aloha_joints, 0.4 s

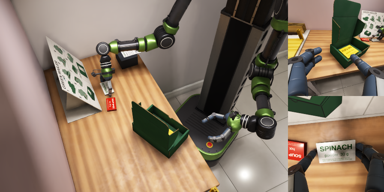R joints 35 16 79 41 -94 80, 537 -450 20, 13 -6 -99, -43 -90 0, 102, tips 0 -61 146, 12 58 147, -12 58 147. L joints 28 -8 107 78 -111 17, 492 186 168, 73 -60 -33, -64 -77 1, 72, tips 0 45 145, 12 -44 147, -12 -44 147. Torso joints 658. Base. Camera 1113 364 1158, -46 -41 -79, -66 75 -1
[0.486, -0.136, 1.864, 1.366, -1.929, 0.301, 0.57, 0.000, 0.045, 0.145, 0.012, -0.044, 0.147, -0.012, -0.044, 0.147, 0.615, 0.282, 1.371, 0.715, -1.639, 1.401, 0.81, 0.000, -0.061, 0.146, 0.012, 0.058, 0.147, -0.012, 0.058, 0.147, 0.658, 0.000, 0.000, 0.000]

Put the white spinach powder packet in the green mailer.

[0.487, -0.136, 1.864, 1.366, -1.929, 0.301, 0.58, 0.000, 0.045, 0.145, 0.012, -0.044, 0.147, -0.012, -0.044, 0.147, 0.614, 0.282, 1.387, 0.715, -1.649, 1.411, 0.63, 0.000, -0.057, 0.145, 0.012, 0.054, 0.146, -0.012, 0.054, 0.146, 0.658, 0.000, 0.000, 0.000]
